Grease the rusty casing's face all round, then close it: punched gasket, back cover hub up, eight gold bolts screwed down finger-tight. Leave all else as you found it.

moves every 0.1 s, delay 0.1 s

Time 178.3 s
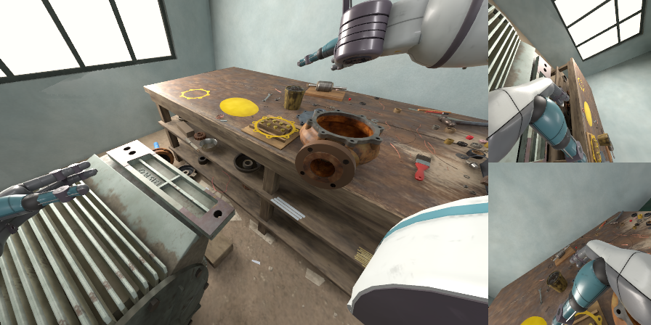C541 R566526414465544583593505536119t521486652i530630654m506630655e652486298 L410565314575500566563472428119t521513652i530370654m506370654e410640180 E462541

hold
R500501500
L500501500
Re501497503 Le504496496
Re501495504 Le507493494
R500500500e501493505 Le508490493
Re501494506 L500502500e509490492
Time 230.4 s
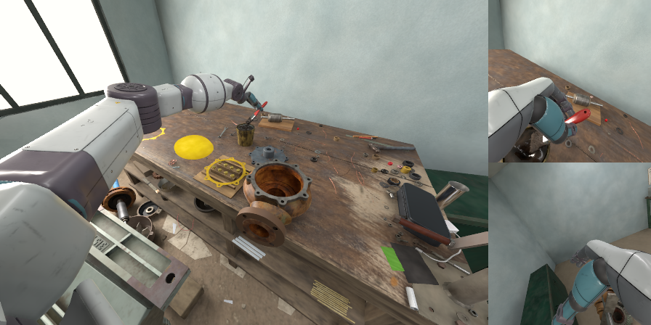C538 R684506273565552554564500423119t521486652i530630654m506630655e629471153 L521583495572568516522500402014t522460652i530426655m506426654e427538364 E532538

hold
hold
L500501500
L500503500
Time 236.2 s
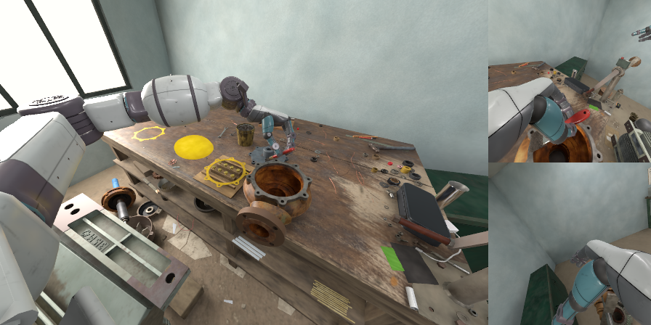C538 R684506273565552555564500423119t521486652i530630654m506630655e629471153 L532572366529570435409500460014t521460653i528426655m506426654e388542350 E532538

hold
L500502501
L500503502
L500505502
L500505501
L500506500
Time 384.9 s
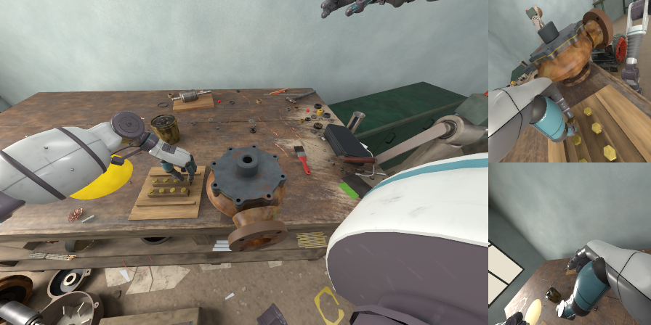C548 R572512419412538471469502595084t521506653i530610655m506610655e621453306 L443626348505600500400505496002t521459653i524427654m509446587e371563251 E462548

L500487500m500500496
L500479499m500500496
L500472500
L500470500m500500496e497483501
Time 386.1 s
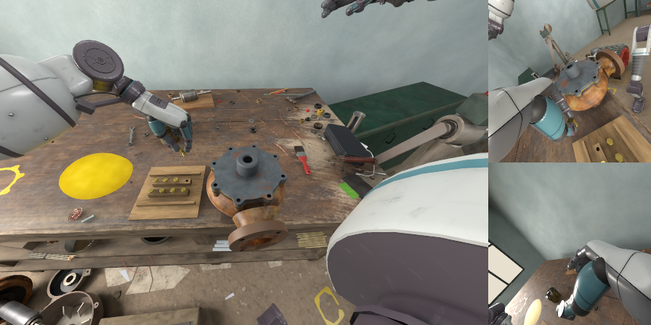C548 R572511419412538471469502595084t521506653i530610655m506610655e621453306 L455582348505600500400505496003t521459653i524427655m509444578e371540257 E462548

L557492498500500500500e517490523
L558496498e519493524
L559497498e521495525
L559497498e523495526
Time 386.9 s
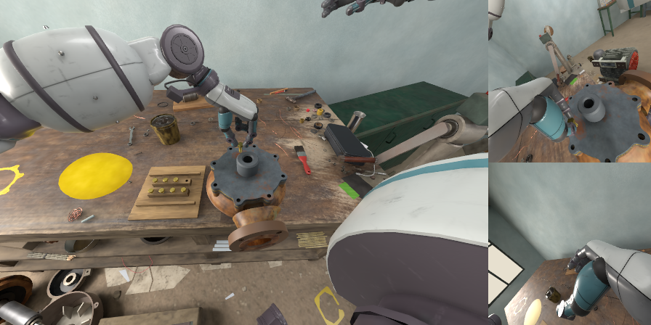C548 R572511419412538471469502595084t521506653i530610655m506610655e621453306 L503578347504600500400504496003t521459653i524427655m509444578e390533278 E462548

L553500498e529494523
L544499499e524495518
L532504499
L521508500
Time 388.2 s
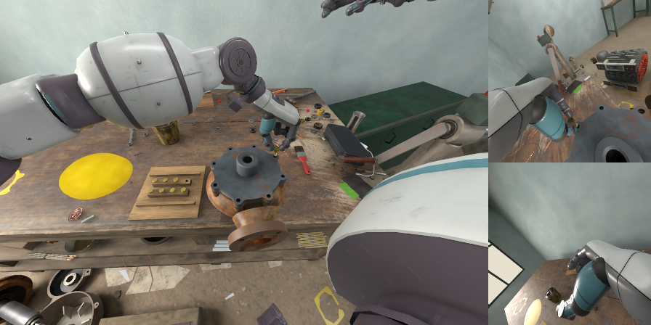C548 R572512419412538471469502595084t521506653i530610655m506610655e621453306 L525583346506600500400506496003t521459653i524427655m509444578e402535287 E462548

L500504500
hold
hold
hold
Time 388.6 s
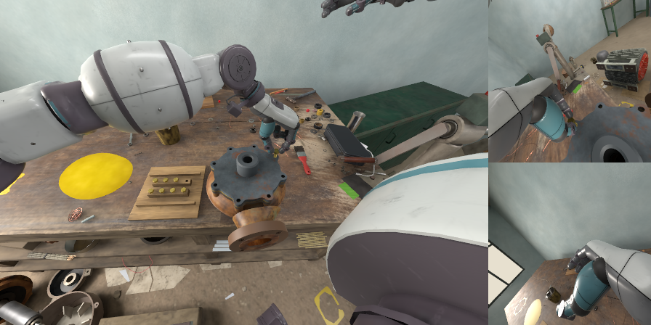C548 R572512419412538471469502595084t521506653i530610655m506610655e621453306 L525584346506600500400506496003t521459653i524427655m509444578e402535287 E462548

L500504500
L500508500
L500510500e500502500
L500507500
L500504500
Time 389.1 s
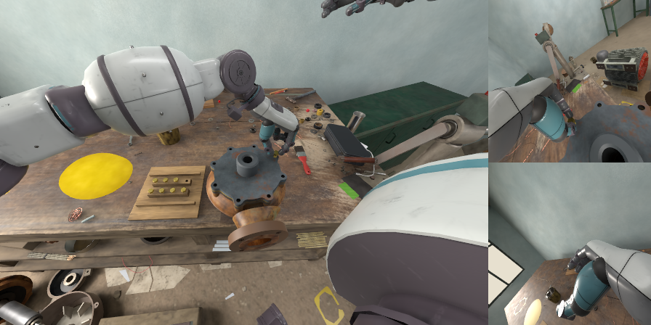C548 R572512419412538471469502595084t521506653i530610655m506610655e621453306 L525587346506600500400506496003t521459653i524427655m509444578e402536287 E462548

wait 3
Lt502493498i501506498
Lt500499500i500499500
Lt500501500
Li500499500
Lt501500500i500499500
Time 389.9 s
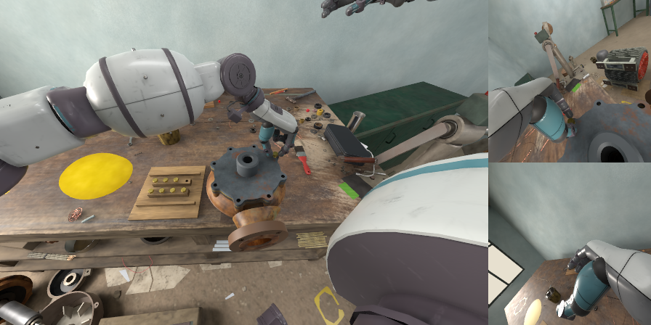C548 R572512419412538471469502595084t521506653i530610655m506610655e621453306 L525588346506600500400506496007t521462653i524425655m509444578e402537287 E462548

Lt501500500
Lt500504500i499496500
Lt500504499
hold
Lt501501500i500497500m500501506
L500499500m500501505
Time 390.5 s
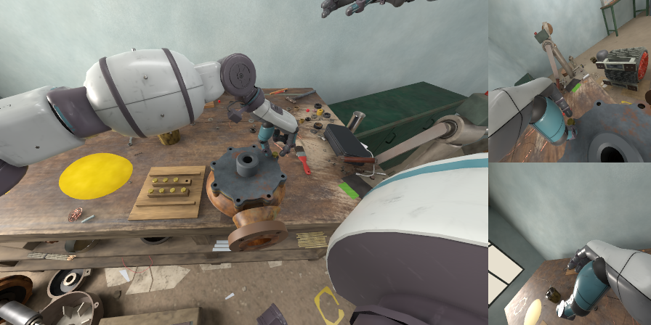C548 R572512419412538471469502595084t521506653i530610655m506610655e621453306 L525588346506600500400506496012t521465652i523422655m509444578e402537287 E462548

L500496500i500498500m500501510
L500490500t500499500m500500506
L500484500m500499505
L500478500m500500503
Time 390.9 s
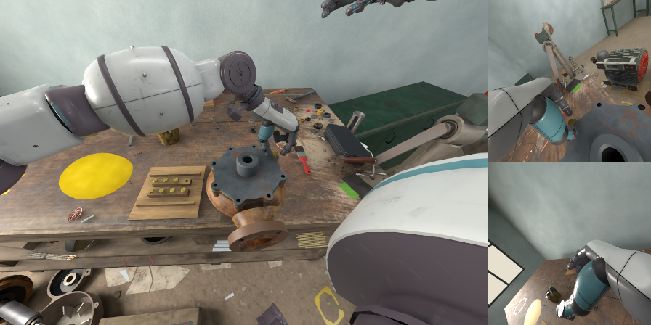C548 R572512419412538471469502595084t521506653i530610655m506610655e621453306 L525585346506600500400506496012t521465653i523419655m509446588e402535287 E462548

L499474500m500500503e501484500
L490472501e494484495
L473471501m500500502e484487488
L456478501m500500502e473495480
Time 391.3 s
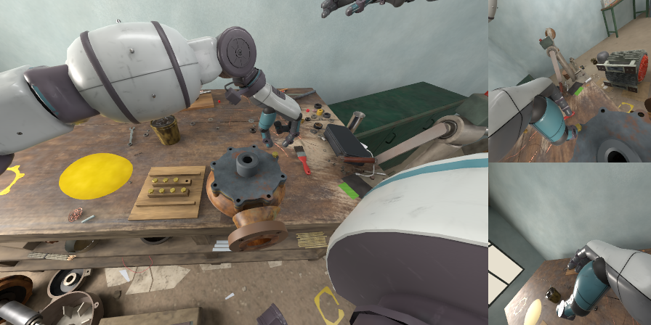C548 R572512419412538471469502595084t521506653i530610655m506610655e621454306 L522575346506600501400506496012t521465653i523419655m509446591e399530285 E462548

L445490501e469502476
L442500502e469508475
L441504502499500501500e470510474
L442505502e472510474
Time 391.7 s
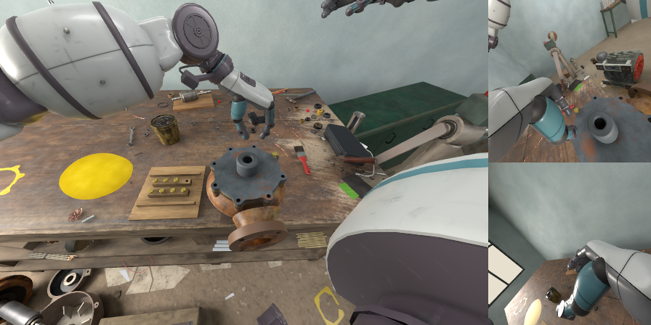C548 R572511419412538471469502595084t521506653i530610655m506610655e621453306 L501571347507600501400507496012t521465653i523419655m509446593e387532275 E462548

L442504502e475508475
L441504502e476507474
L441504502e477507473
L441504502e480505475
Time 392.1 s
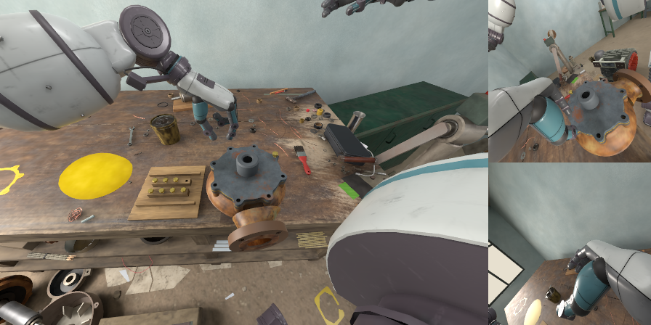C548 R572511419412538471469502595084t521506653i530610655m506610655e621453306 L477572347506600501400506496012t521465653i523419655m509446593e376535264 E462548

L441505502e482505477
L442506502e483505477
L443507501499500502500
L447513501
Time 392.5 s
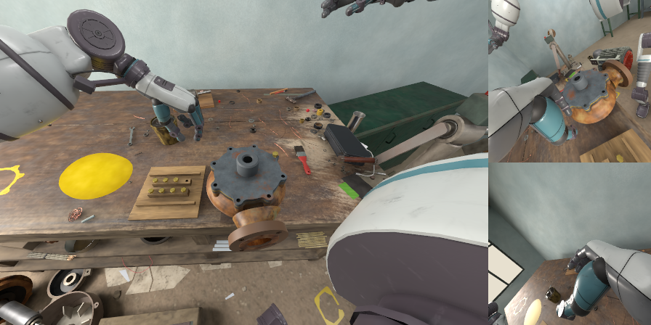C548 R572512419412538471469502595084t521506653i530610655m506610655e621453306 L453574347506600501400506496012t521465653i523419655m509446593e369537254 E462548

L454522501
L464530502e494513490
L475534502e496514492
L485537501e498516495
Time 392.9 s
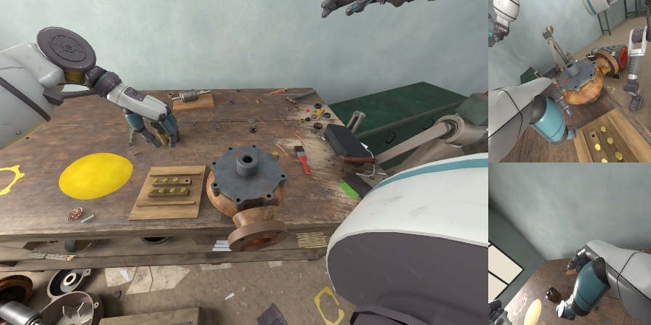C548 R572511419412538471469502595084t521506653i530610655m506610655e621453306 L436584348505600500400505496012t521465653i523419655m509446593e366543249 E462548

L493540500e500520497
L498541500e501520498
L500541500e502520499
L500542500e502520499
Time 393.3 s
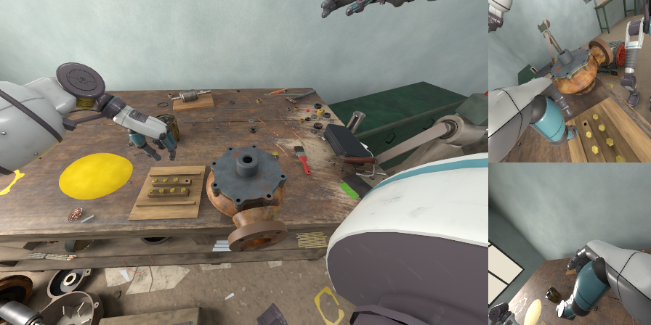C548 R572512419412538471469502595084t521506653i530610655m506610655e621453306 L433600348505600500400505495012t521465653i523419655m509446593e367552248 E462548

L500541500e503520499
L500537500e503518499
L500532500e503515499
L500523500e502511499
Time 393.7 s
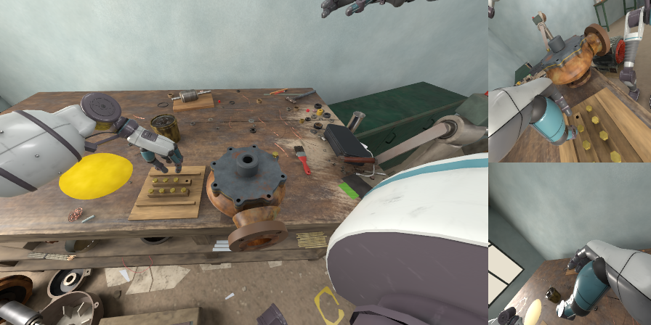C548 R572512419412538471469502595084t521506653i530610655m506610655e621453306 L433616348505600500400505495012t521465653i523419655m509446593e368559247 E462548

Le501505500
L500501500
hold
hold
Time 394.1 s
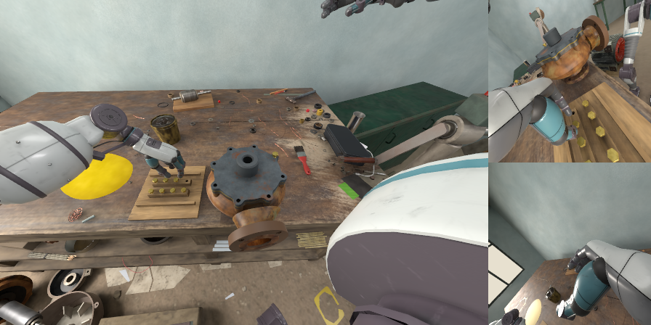C548 R572512419412538471469502595084t521506653i530610655m506610655e621454306 L433620348504600500400504495012t521465653i523419655m509446593e368560247 E462548

hold
L499506500
L499512499
L500515499500501499500
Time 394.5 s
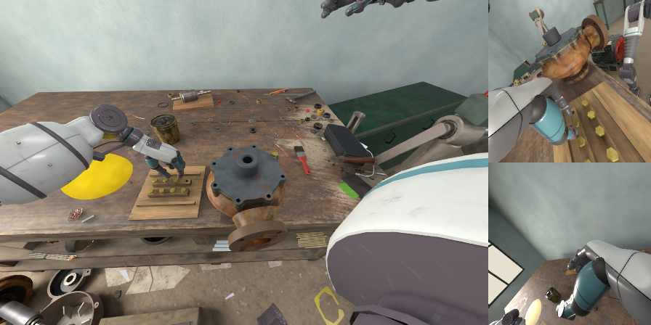C548 R572512419412538471469502595084t521506653i530610655m506610655e621454306 L432623348504600500400504495012t521465653i523419655m509446593e368562247 E462548

L500512500
L500508500500500500500
hold
hold
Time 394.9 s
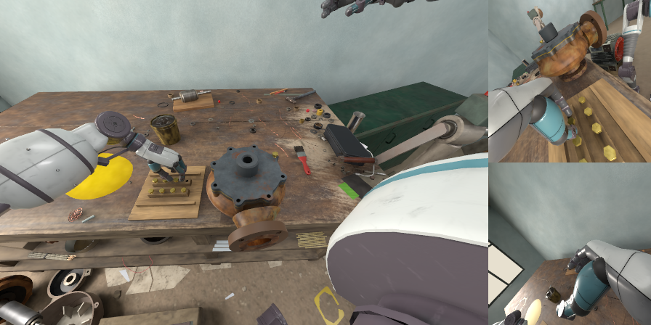C548 R572512419412538471469502595084t521506653i530610655m506610655e621453306 L433626347505600500400505496011t521464653i523419655m509446593e369564247 E462548

hold
Lt500502501
hold
Lt500499500i500503500
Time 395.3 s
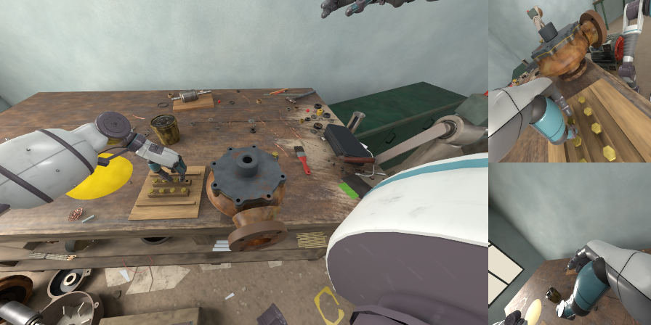C548 R572512419412538471469502595084t521506653i530610655m506610655e621454306 L433626347505600500400505496011t521464653i523419655m509446593e369564247 E462548

Lt500495500i500504500
Li500504500
Li500504500
Lt500496500i500504500
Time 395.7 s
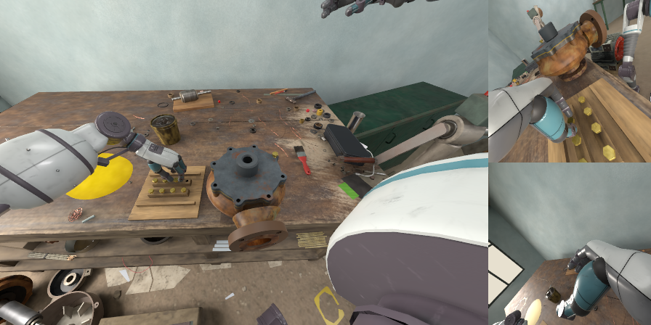C548 R572512419412538471469502595084t521506653i530610655m506610655e621454306 L432626347505600500400505496005t521460653i524423655m509446593e369564247 E462548

Lt500496500i501505500
L500500500t500496499i500504499m500500499
Lt501492497i501508497m500500496
Lt501488496i502512496
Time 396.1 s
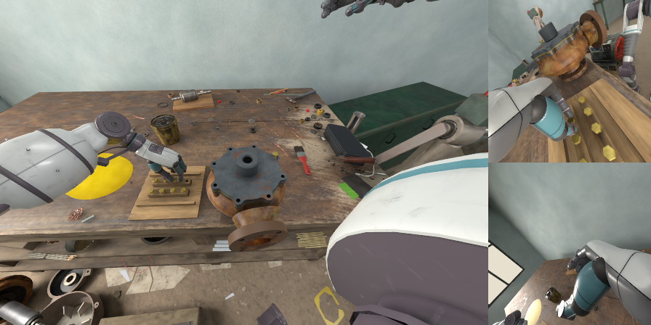C548 R572512419412538471469502595084t521506653i530610655m506610655e621454306 L432626347505600500400505496003t521459653i524425655m509446592e368564247 E462548

Li502511496m500500496
L500498500t502487496i502512496m500500496
L500494500m500500496
L500486500m500500496e498491501
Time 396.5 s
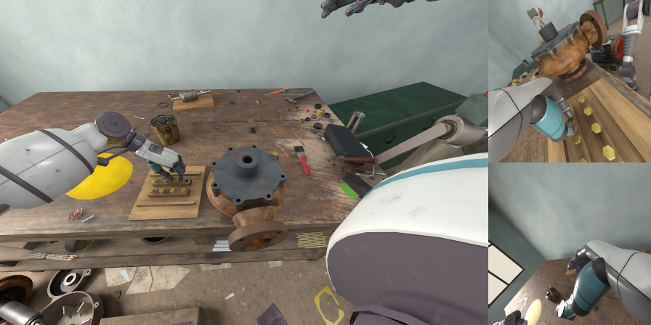C548 R572512419412538471469502595084t521506653i530610655m506610655e621453306 L432625347505600500400505496002t521458653i524426654m509445586e368564247 E462548

L500478500e497486501
L500473500m500500496e497485501
L501472500e497486500
L501467500m500500496e497484501
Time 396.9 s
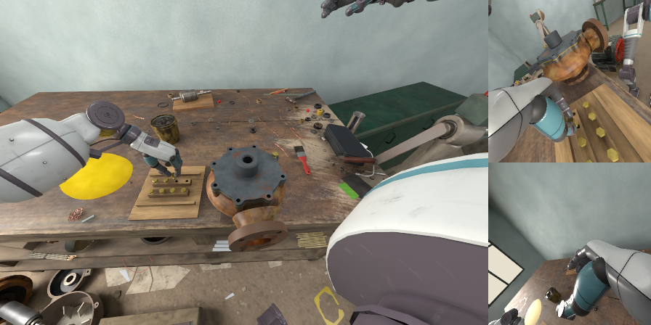C548 R572512419412538471469502595084t521506653i530610655m506610655e621454306 L432615347505600500400505496002t521458653i524426654m509445582e367558247 E462548

L502457500e498479504
L508450501m500499498e499475505
L518449502e503475511
L530456504e507478516
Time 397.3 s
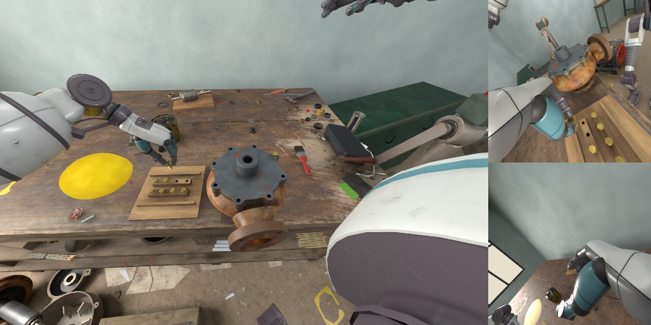C548 R572512419412538471469502595084t521506653i530610655m506610655e621453306 L436596348505600500400505496002t521458653i524426654m509445579e367549249 E462548

L540465506e511482520
L548475507e514486523
L552483507e517489526
L554488507e519492527
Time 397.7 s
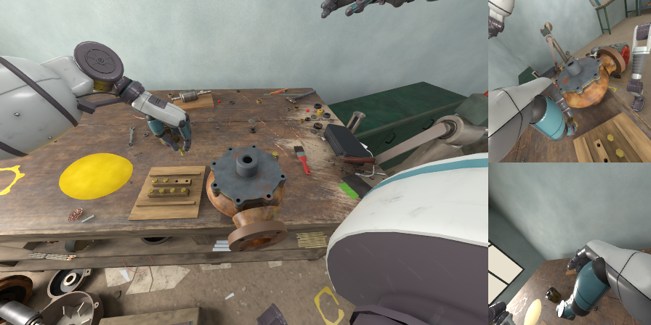C548 R572512419412538471469502595084t521506653i530610655m506610655e621453306 L454585350505600500400505496002t521458653i524426654m509444579e372542258 E462548

L554489507e520492526
L555489507e522492527
L554490507e523492526
L554490507e525492527
